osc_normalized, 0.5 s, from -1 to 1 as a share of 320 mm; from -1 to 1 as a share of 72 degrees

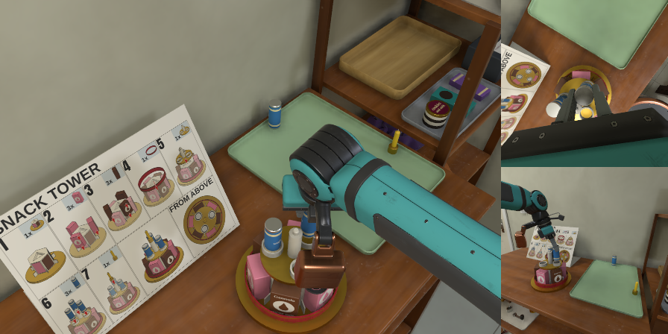R 647 -56 202, 26 -22 -94, -65 -76 0, 29. Camera 305 364 918, 51 -42 -75, -64 -77 -1

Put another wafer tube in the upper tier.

[-0.004, -0.002, -0.006, 0.000, 0.000, 0.000, 0.55]
